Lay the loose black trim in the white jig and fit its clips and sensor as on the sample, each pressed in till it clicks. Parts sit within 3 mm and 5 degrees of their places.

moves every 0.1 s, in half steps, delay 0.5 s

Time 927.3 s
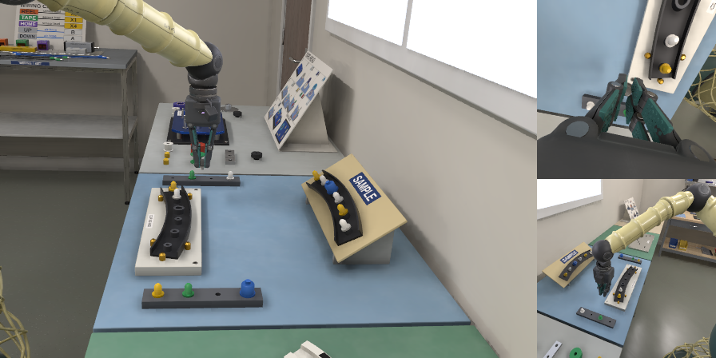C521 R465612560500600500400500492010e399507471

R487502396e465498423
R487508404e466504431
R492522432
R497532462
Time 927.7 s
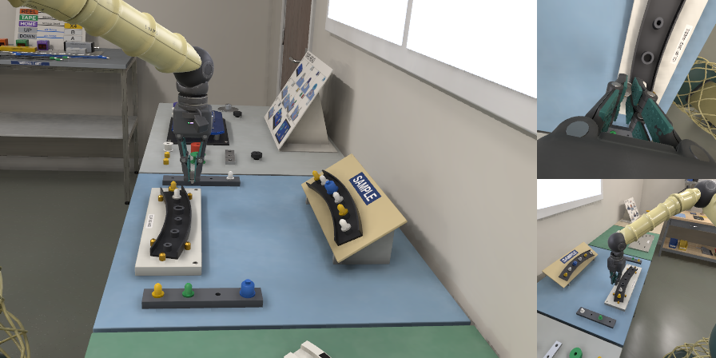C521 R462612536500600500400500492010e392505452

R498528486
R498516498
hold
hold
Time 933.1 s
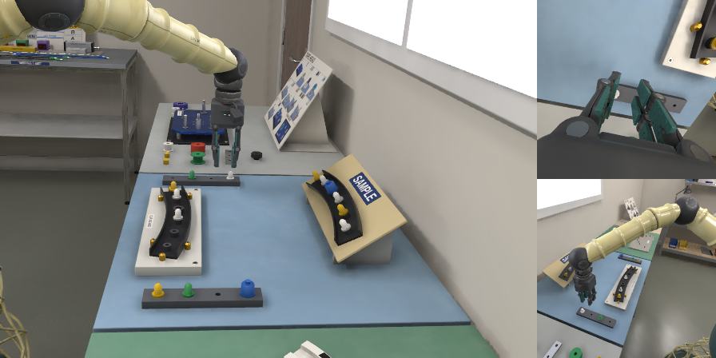C521 R479618588499600499400499492030e408522499

R500518500e504510500
R500508500
hold
hold
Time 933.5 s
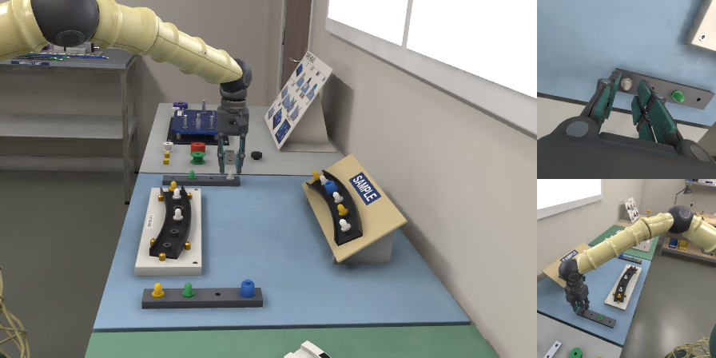C521 R481627593499600500400499492030e410528505

hold
R500498500500500500477
hold
hold
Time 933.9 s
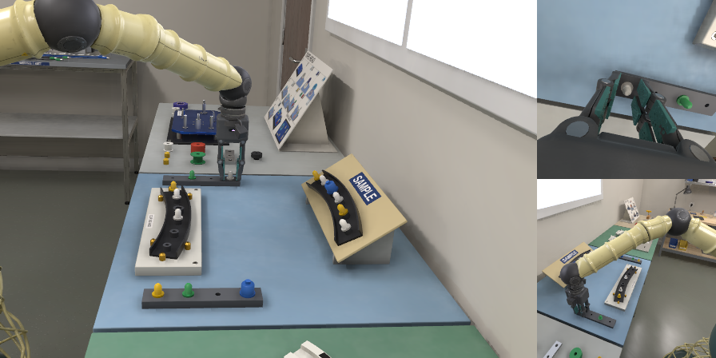C521 R481629593499600500400499492030e411530505

R498500500
hold
R500500500
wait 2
R500492500500500500496
R500474500
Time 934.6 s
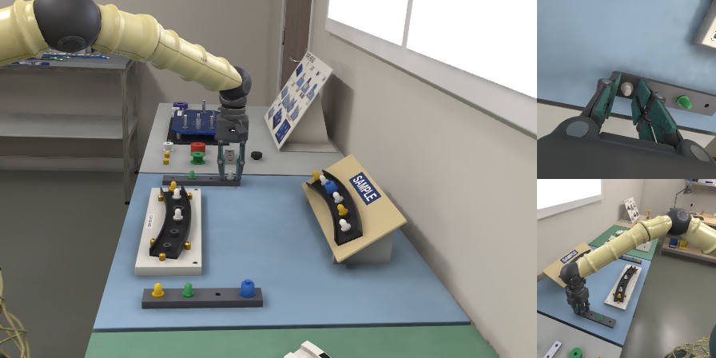C521 R481629593499600500400499492014e411530505

R498452496
R496426486
R491420466e483452461
R484438431e484454431
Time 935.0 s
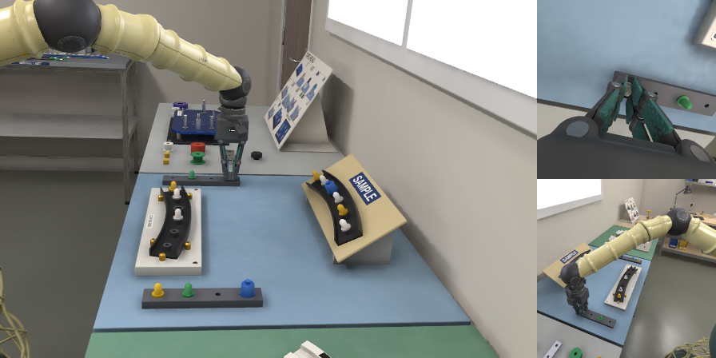C521 R481629593499600500400499492010e411529505

R479466407e483460411
R477486395e481466405
R478498393e479472407
R478500393e477476407
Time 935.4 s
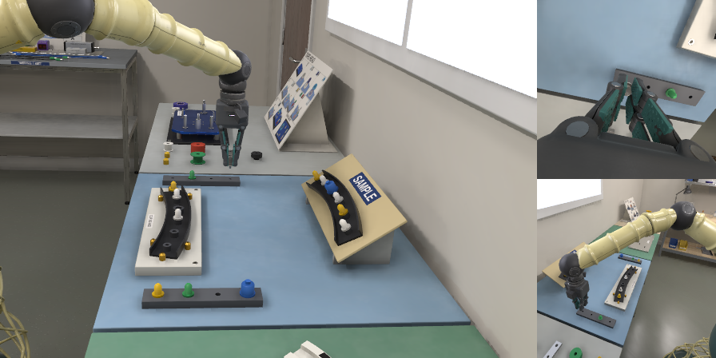C521 R480617591500600500400500492010e408524504

R476500393e473478409
R476500391e471482411
R476500393e467486411
R478498393e465486413
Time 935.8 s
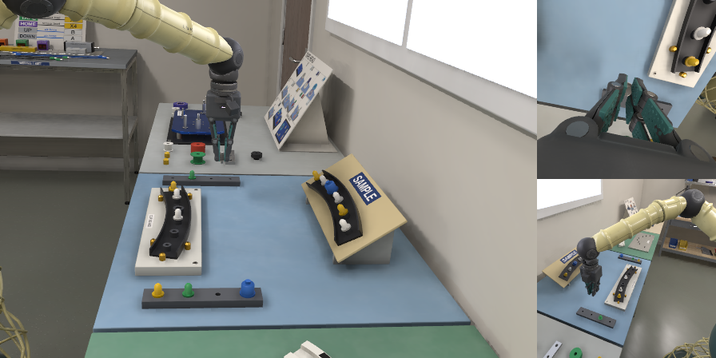C521 R476610571500600500400500492010e404514486

R478498393e463488417
R476500393e461492417
R476500393e457494419
R478498393e455496420
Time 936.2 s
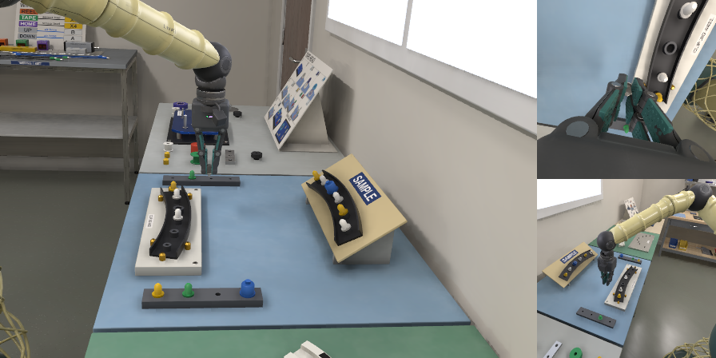C521 R470610544500600500400500492010e396508460

R477498395e453500422
R477500395e452502426
R479504405e456504434
R484514429e470508453
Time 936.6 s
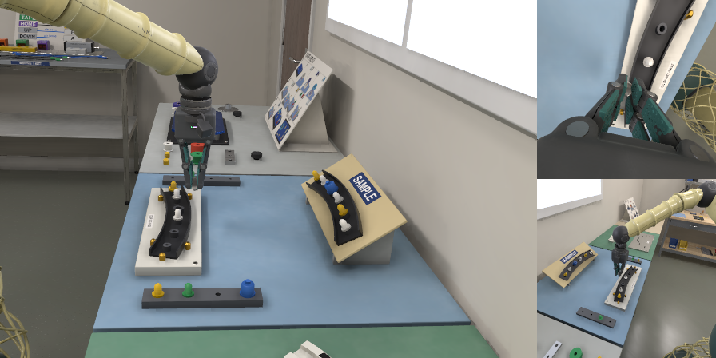C521 R465610520500600500400500492010e387506441

R489522458e487510474
R497518484e498506492
R500510498e502502500
Re502502502
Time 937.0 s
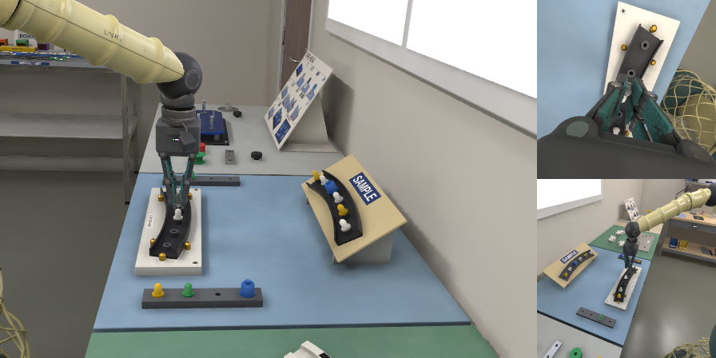C521 R460610500500600501400500492010e379506428

R500500500
hold
hold
R500504488
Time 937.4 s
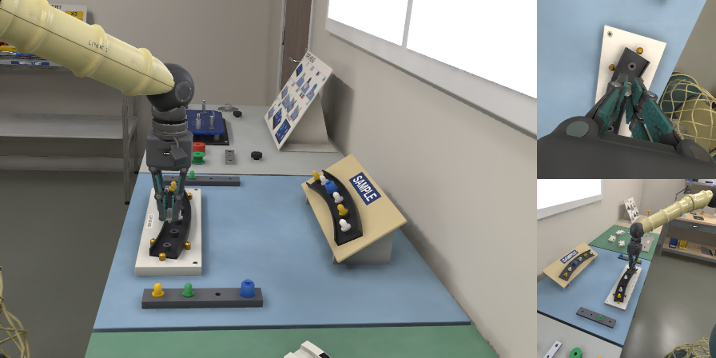C521 R458614492499600500400499492010e375508420

R501510474
R501514468
R501518470
R501520482
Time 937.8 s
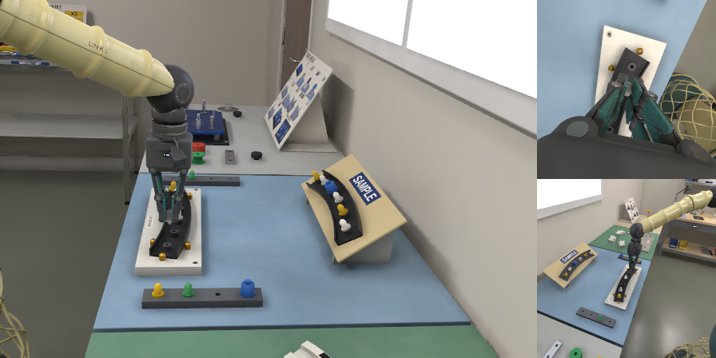C521 R458614492499600500400499492010e375508421

R500520494e504512494
R500518500e506510498
R500516500e506508500
R500516500e504506500
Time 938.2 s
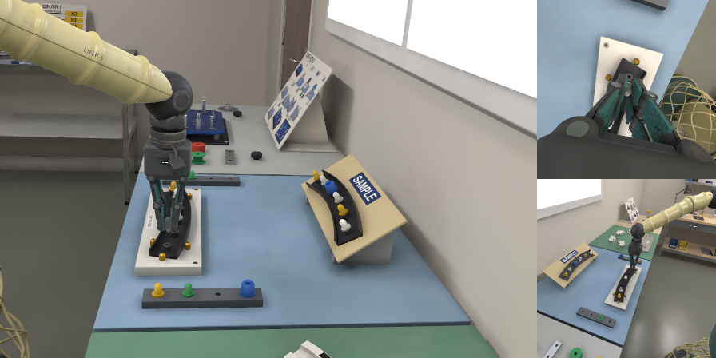C521 R459617486499600500400499492010e374510417

R500514500e504506500
R498512502e504506500
R498512502500500500504e504506500
R500514500e504506500
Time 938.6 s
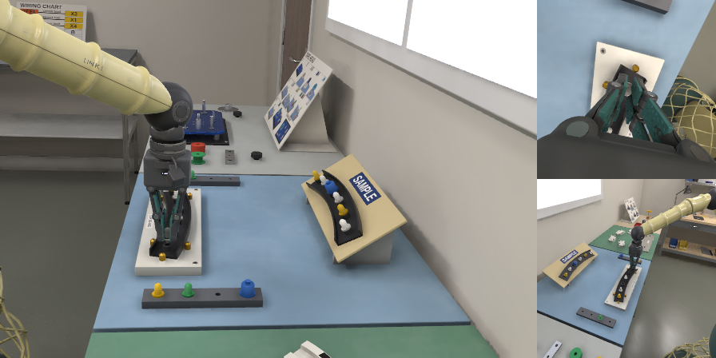C521 R459621485499600500400499492010e375511417

R500520500500500500500e506508500
Re506508500
R500514500
R500508502
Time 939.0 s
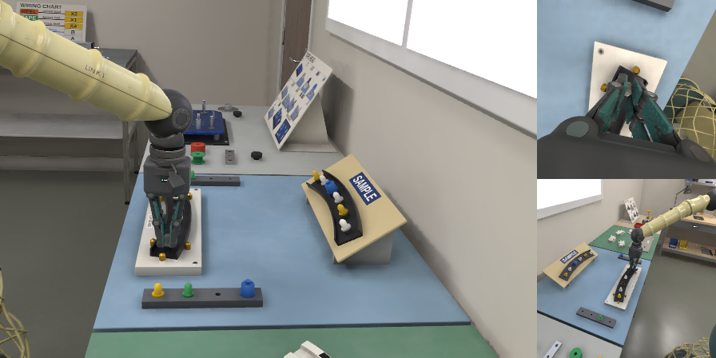C521 R459624485500600500400500492010e376513417

R500500502
hold
hold
R498498500
R500498500500500500520
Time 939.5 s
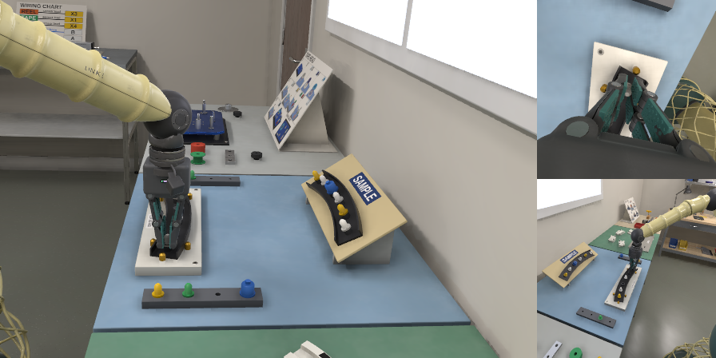C521 R459624485500600500400500492010e376513417

hold
hold
hold
R498498500
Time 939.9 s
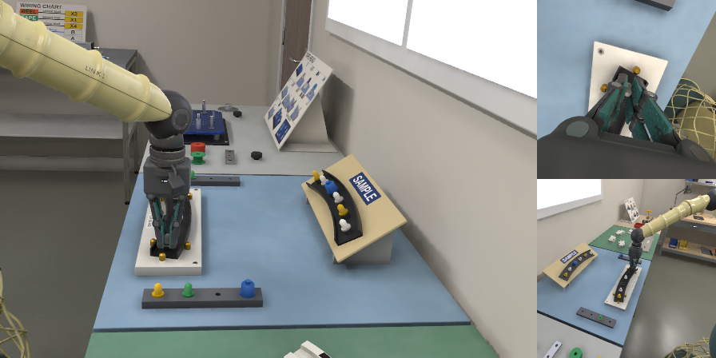C521 R459624485500600500400500492010e376513417

R498482500
R500464496
R503458470e477492481
R504464440e467502465
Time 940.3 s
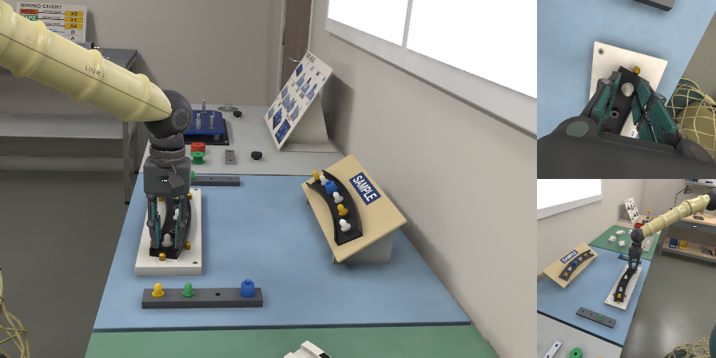C521 R459624485500600500400500492030e376513417

R505480414e463510455
R505496402e464516453
R505508400e467520457
R507516406e471524461
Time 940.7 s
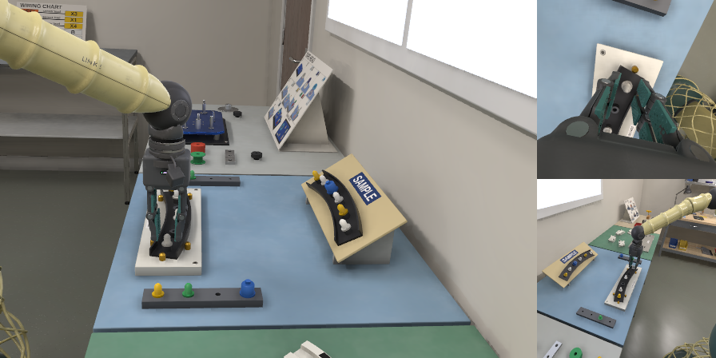C521 R459618482500600500400500492030e372510415

R504526426e481524469
R504534448e493522480
R503540474e504520490
R500542494e510518498
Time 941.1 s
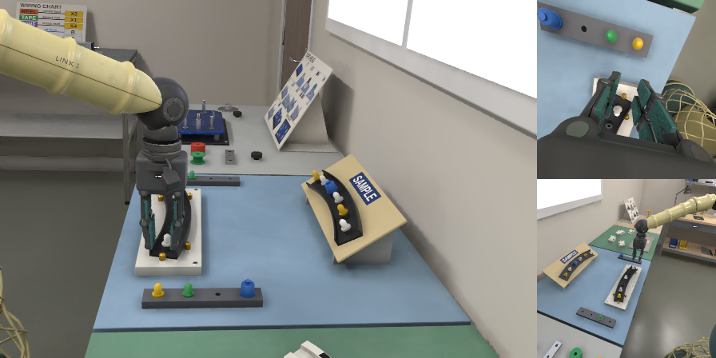C521 R460616462500600500400500492030e364514405

R498534502
R498524502
hold
R500502502
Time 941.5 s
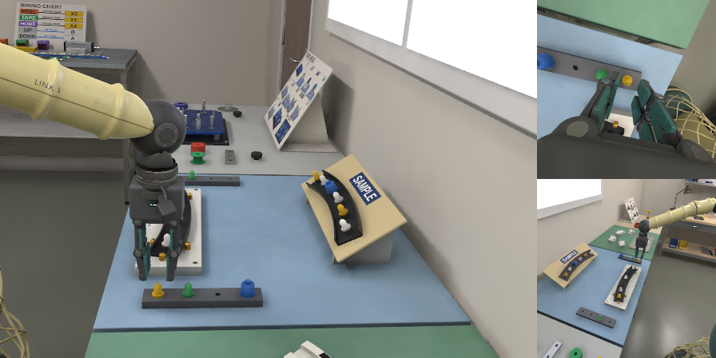C521 R461622449500600500400500492030e362518400

hold
hold
R500500500500500500477
hold
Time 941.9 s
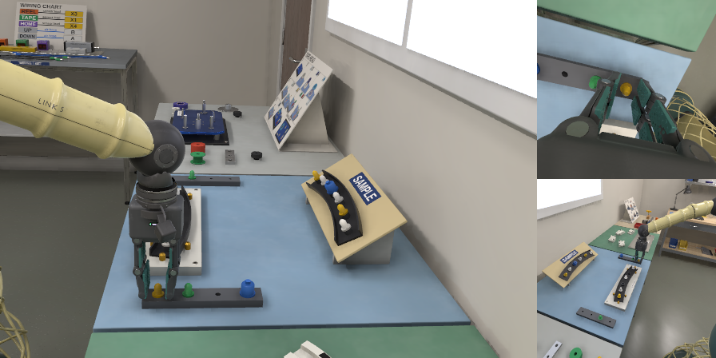C521 R461629449500600500400500492030e364521400

hold
hold
R500496502
R500482502
R500462504
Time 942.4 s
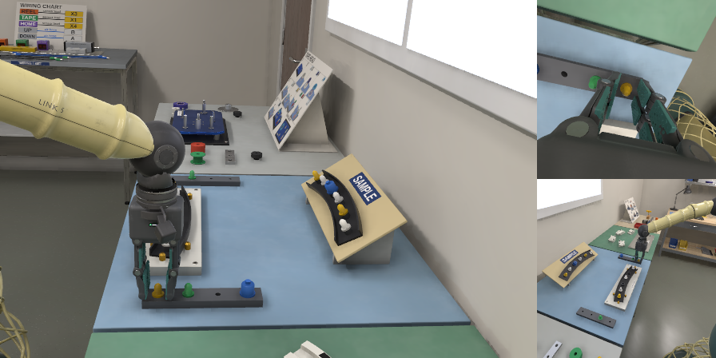C521 R461629449500600500400500492024e364521400

R500438514e488476504
R499424532e492468512
R498440562e507466526
R499464588e525472539
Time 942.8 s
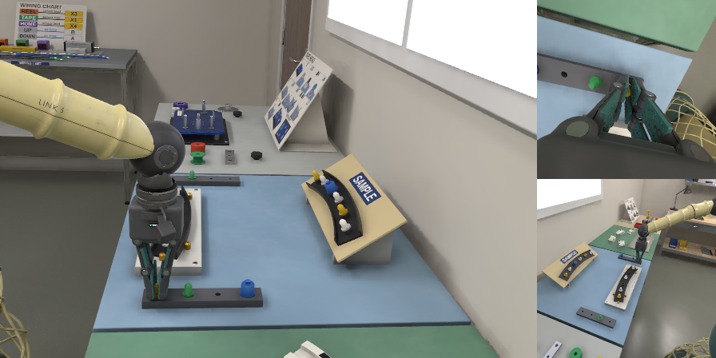C521 R461629449500600500400500492007e364521400

R499486600e534478547
R499496604e540482551
R499500604e542484553
R499502604e542486553
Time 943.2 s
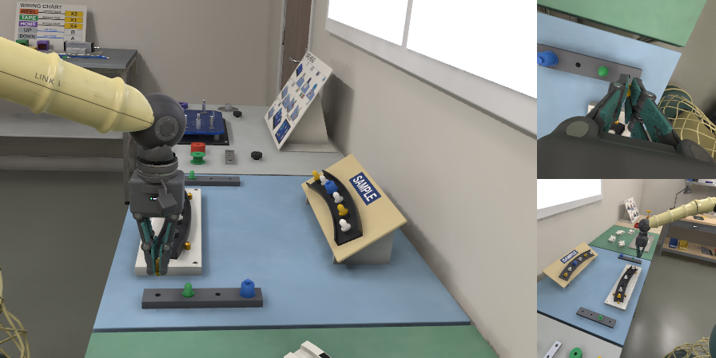C521 R461615454500600500400500492007e362514403

R497506602e542490555
R497512592e538494551
R498522562e531504535
R499530532
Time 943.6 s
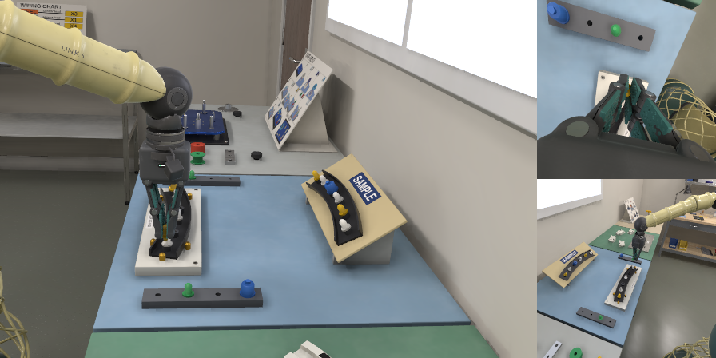C521 R461612476500600499400500492007e370509414

R500524510
R500514502
R500506500
hold
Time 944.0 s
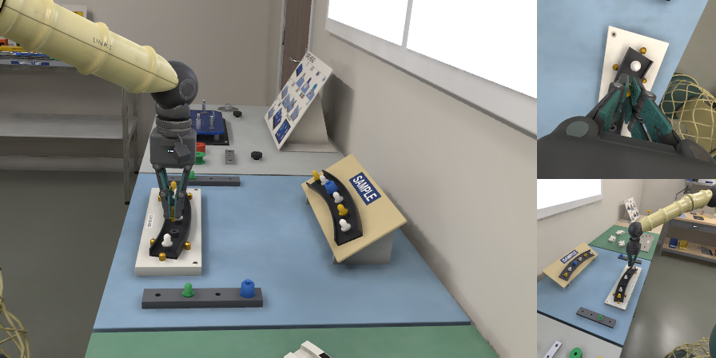C521 R460614497499600499400499492007e379508425

hold
hold
R498506500
R496514502
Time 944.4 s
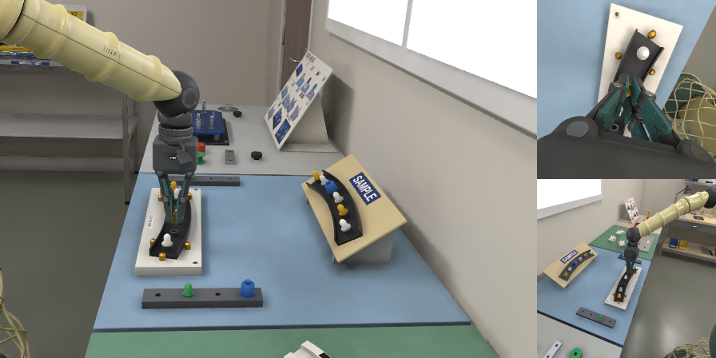C521 R460618499500600500400500492007e380509426

R496516500
R500514500
R500514500
R500514502
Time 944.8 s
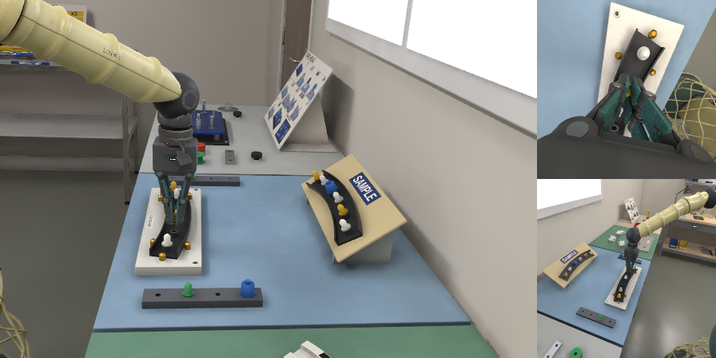C521 R460619499500600500400500492007e380509426

R500514502
R500518500
R500524500e508516498
R500528500e508518496
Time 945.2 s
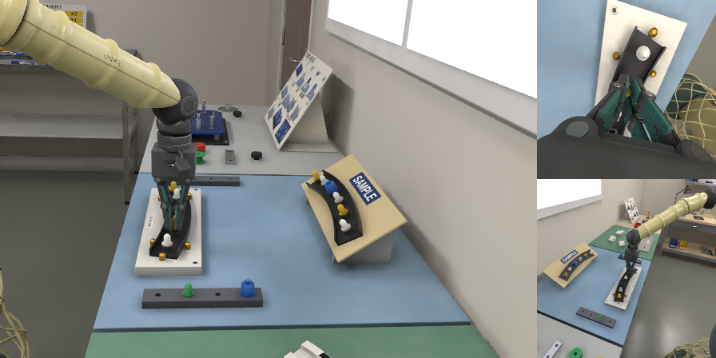C521 R459622499500600500400500492007e381510426

hold
R500522500
R500512500
R500504500
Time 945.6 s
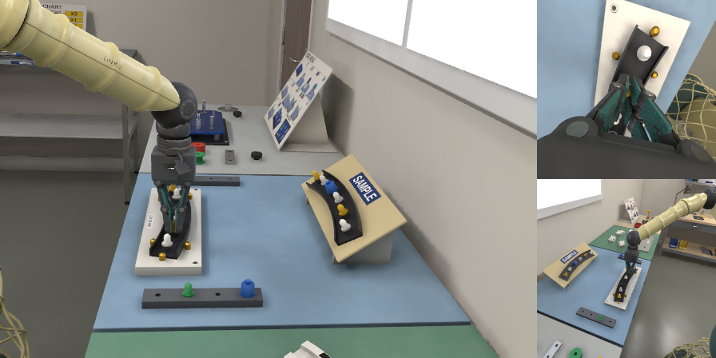C521 R459623499500600500400500492007e382511426

hold
R500502502
hold
hold
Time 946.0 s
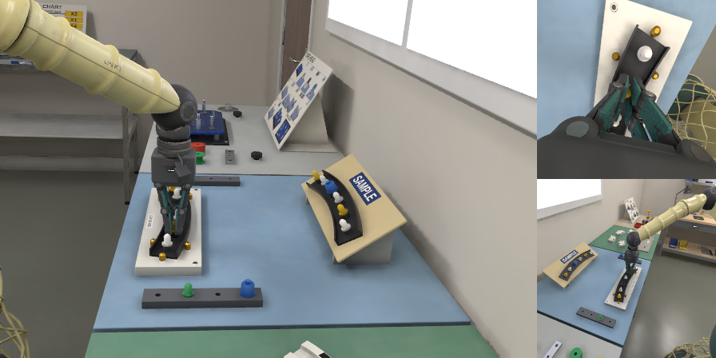C521 R459624499500600500400500492007e382511426

R500502500500500500533
hold
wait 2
R500496502
R500480502
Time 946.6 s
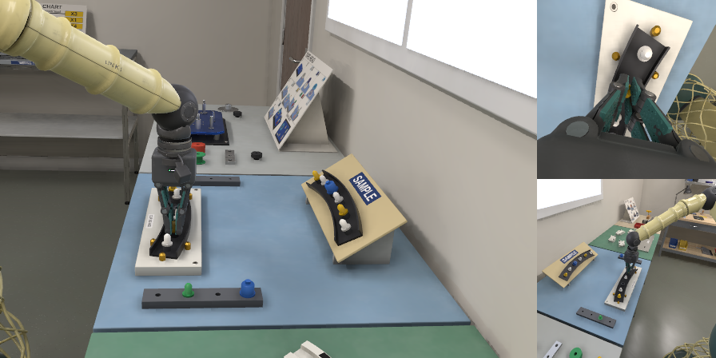C521 R460624499500600500400500492007e382511426

R502464496
R519456477
R540460455e491504484
R556478436e499520480
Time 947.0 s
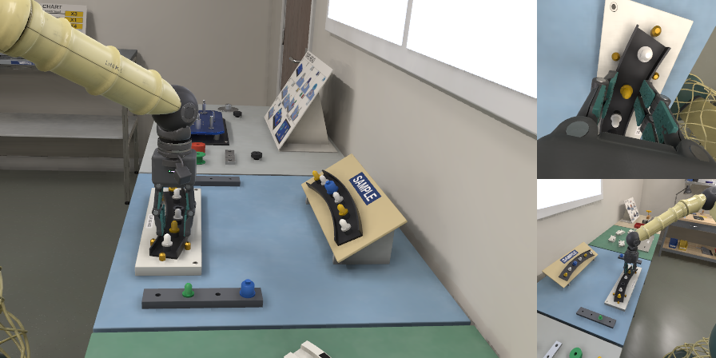C521 R460625499500600500400500492040e382511426

R565496424e507530482
R567502422e509532484
R567504422e512532490
R567502422e514530494
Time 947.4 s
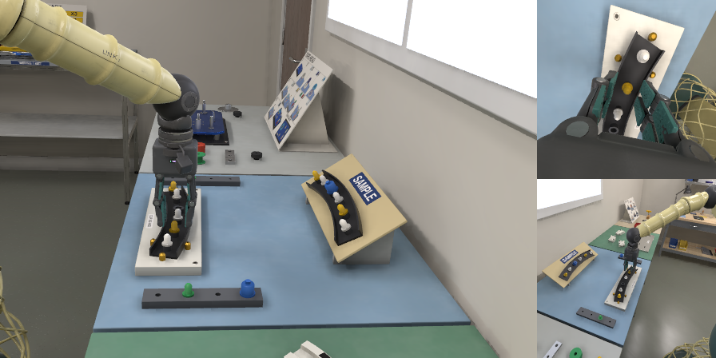C521 R462617496500600500400500492040e379509424

R567504422e516532497
R567508422e520536501
R565514426e524540503
R552522442
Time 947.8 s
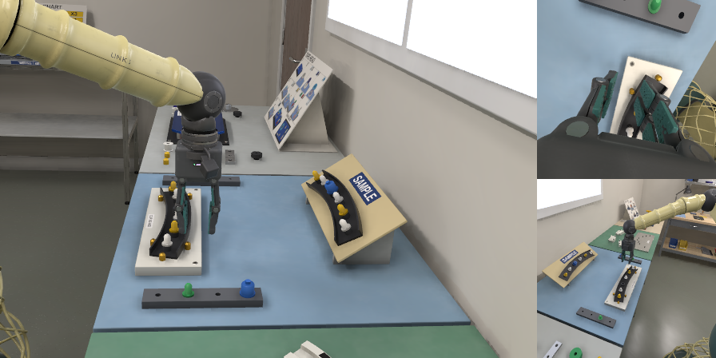C521 R477615479499600500400499492040e381516421

R537532459
R519542481
R506542494
R500536500
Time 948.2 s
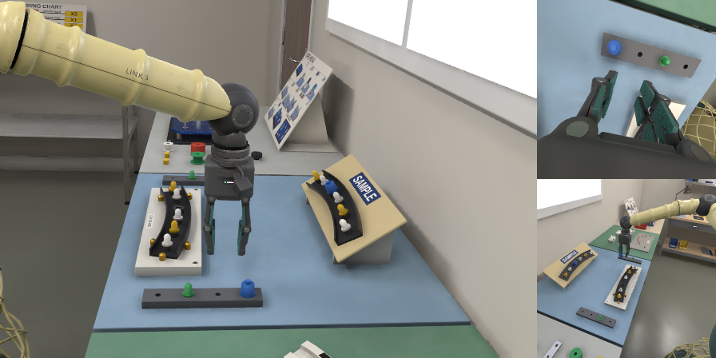C521 R491617462499600500400499492040e386525420

R500524500
R500512502
hold
hold
